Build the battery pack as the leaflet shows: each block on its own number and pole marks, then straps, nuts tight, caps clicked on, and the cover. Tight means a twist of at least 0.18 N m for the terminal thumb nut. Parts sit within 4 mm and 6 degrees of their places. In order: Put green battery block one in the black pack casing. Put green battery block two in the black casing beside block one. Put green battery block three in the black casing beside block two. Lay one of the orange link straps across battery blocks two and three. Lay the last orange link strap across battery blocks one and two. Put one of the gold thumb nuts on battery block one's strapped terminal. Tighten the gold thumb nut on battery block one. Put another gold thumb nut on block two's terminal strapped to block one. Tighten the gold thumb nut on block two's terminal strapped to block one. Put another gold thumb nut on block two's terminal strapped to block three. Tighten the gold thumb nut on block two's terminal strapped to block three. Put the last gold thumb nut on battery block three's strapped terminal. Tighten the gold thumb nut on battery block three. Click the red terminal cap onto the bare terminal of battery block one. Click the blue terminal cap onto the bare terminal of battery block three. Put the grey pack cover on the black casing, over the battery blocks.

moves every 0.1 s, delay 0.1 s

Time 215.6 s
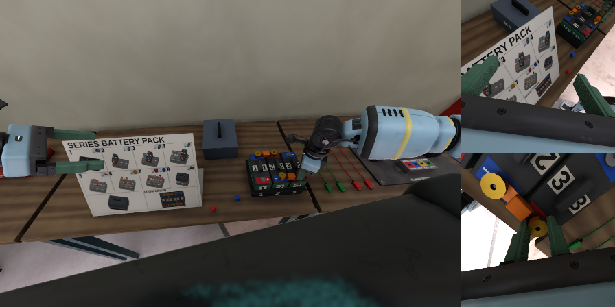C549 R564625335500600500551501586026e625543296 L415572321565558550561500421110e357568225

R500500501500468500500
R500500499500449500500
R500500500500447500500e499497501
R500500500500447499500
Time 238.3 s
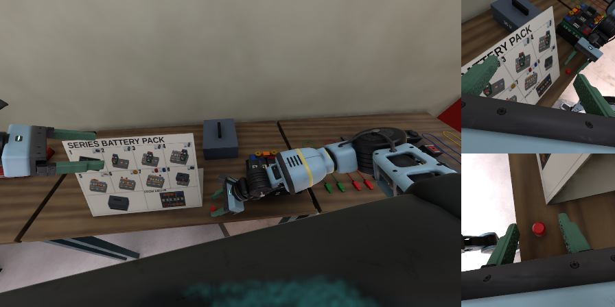C549 R481644312429570493491500600057e589570318 L415572321565558550561500421110e358568225

hold
hold
R498505499500500500486
R496509498500500500480
R497511499
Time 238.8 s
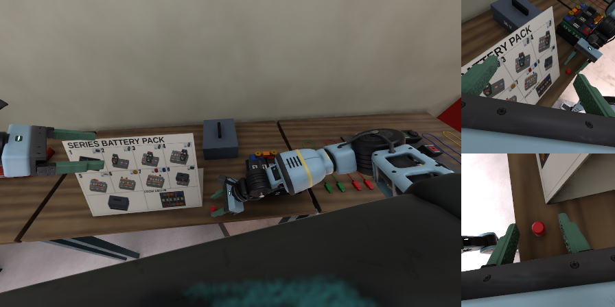C549 R480645312429571493491500600052e588571318 L415572321565558550561500421110e358568225

R499511500501500500497
R500509500
R500506500500500500465
R500503501
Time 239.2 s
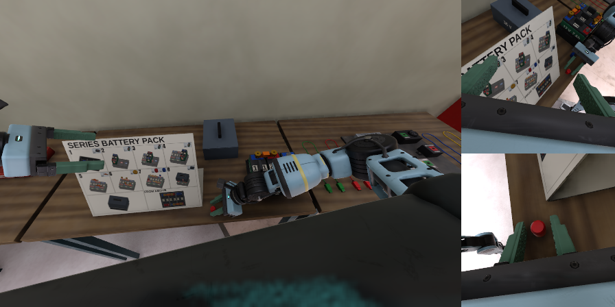C549 R480649311429571494491500600035e587574317 L415572321565558550561500421110e358568225

hold
hold
R500499500
R500492500e501494502
R500482500e503488504
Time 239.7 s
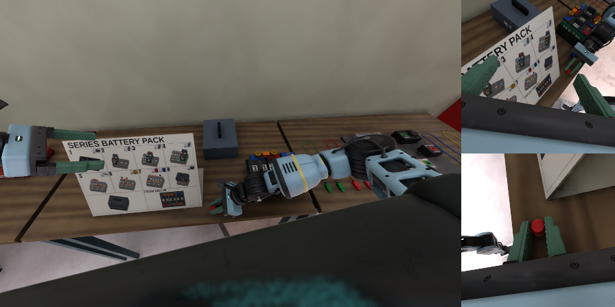C549 R480650311429571494491500600020e587575317 L415572321565558550561500421110e358568225

R500471500e506483504
R500466499e507481504
R500476499
R500492499
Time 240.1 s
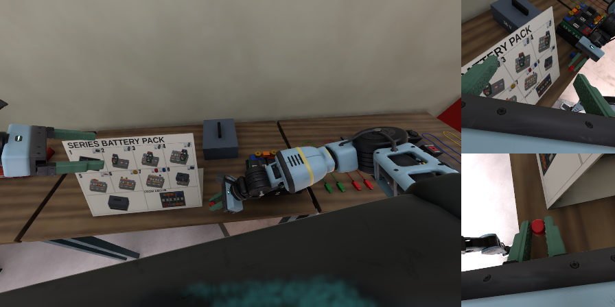C549 R480641312429571494491500600020e589568318 L415572321565557550561500421110e358568225

hold
hold
R512484505
R525468510
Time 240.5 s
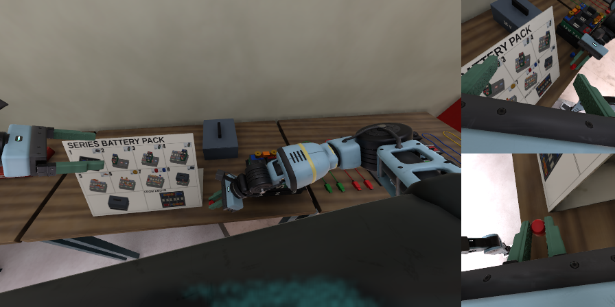C549 R480636311429571494491500600020e589567318 L415572321565558550561500421110e358568225

R533464513e530458495
R536470514e531461490
R539475516e534469484
R541480517
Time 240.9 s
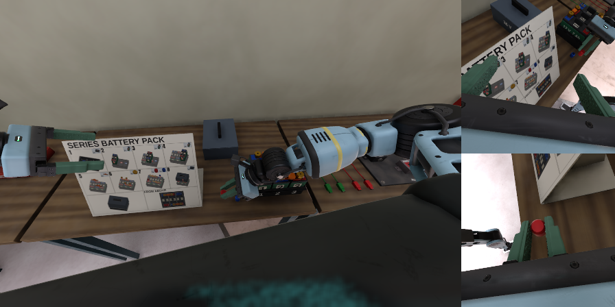C549 R493623317429571494491500600020e602551316 L415572321565557550561500421110e357568225

R543486518499500500500
R544489518
R545495518
R543499518500500500500
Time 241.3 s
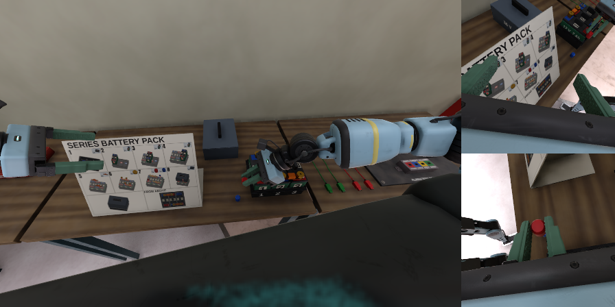C549 R511616324429571494492500600020e618547304 L415571320565557550561500421110e357568224

R535501514
R526502511
R514502506
hold
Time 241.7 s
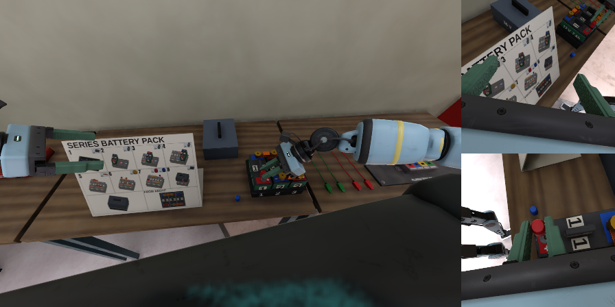C549 R527616331429571494492500600020e626549295 L415571320565557550561500421110e357568224

hold
hold
R499505500
R499509500
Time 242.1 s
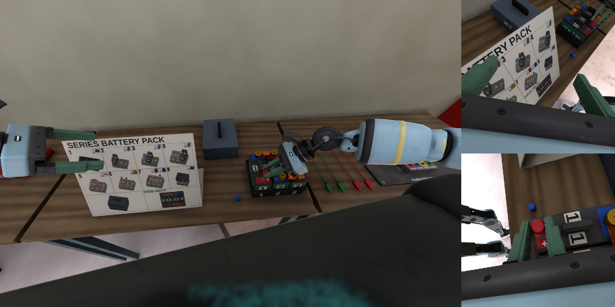C549 R528616331429571494492500600020e627549294 L415571320565558550561500421110e358568224

R499510500
R500508500
R500507500e497499503
R500508500
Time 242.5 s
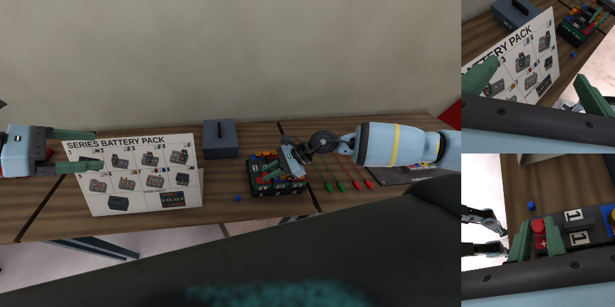C549 R528620331429571494492500600020e626550295 L415571320565558550561500421110e358568224

R500508500
R500509500
R500507500
R500506499
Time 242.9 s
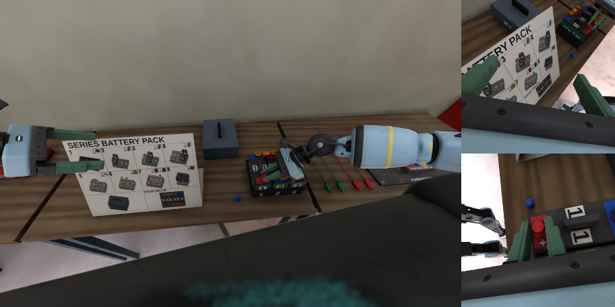C549 R528623331429571494492500600020e625551296 L415572321565558550561500421110e358568225

R500508499
R500510500
R500512500
R500514499
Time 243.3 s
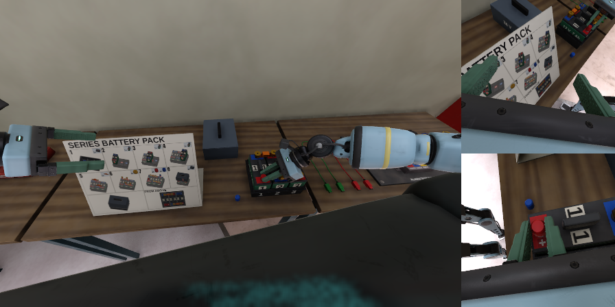C549 R528624332429570494492499600020e625552297 L415572321565557550561500421110e358568225

hold
hold
hold
R500505499
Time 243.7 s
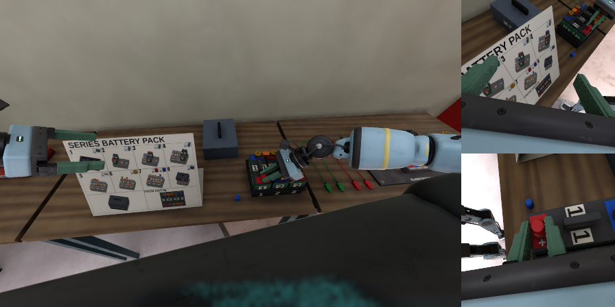C549 R528625332428569494492499600020e625552297 L415572321565558550561500421110e358568225

R500500499
R500498499
hold
hold
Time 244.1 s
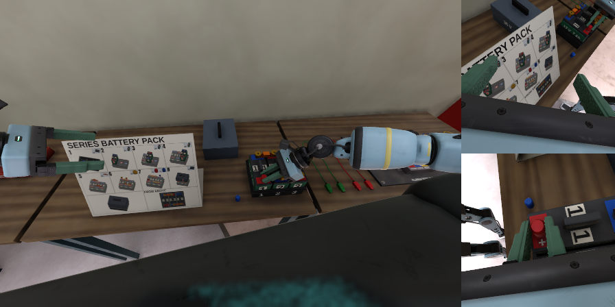C549 R528624331429571494492500600020e625552296 L415572320565558550561500421110e358568224

hold
hold
R500498499500500500514
hold
hold
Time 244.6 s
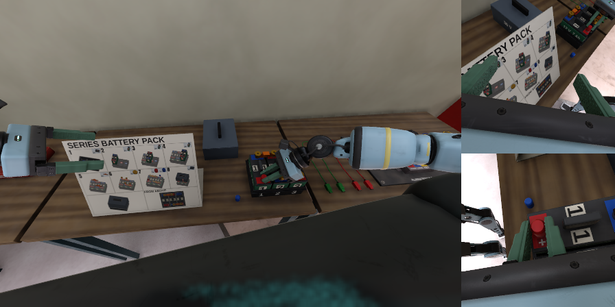C549 R528624331429571494492500600021e625551296 L415572321565558550561500421110e357568224

hold
R500498501
R500484501
R502469500500500500503
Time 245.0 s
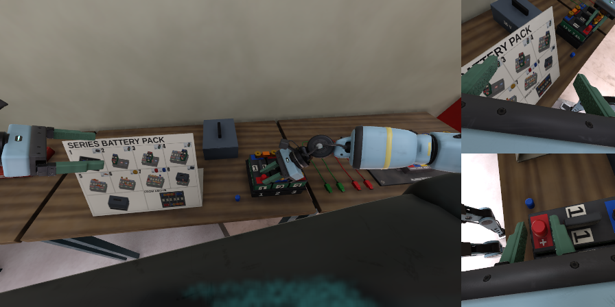C549 R528623331429571494492500600034e625551296 L415572321565558550561500421110e357568225

R510462502500503502500
R518461504499507504503
R521460505499508505500
R522460505500508505504
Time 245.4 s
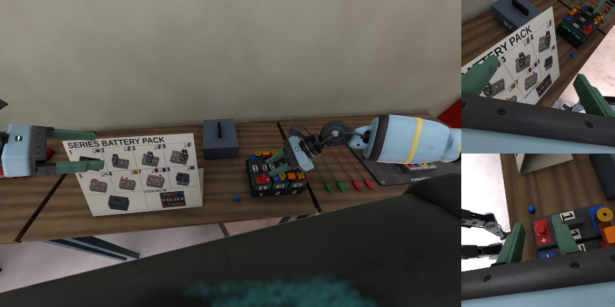C549 R532608333427569498497500600040e630547289 L415572321565557550561500421110e358568225

R521461505500508504500
R522461506500508504500
R522461506500507505500
R522460506501507505500
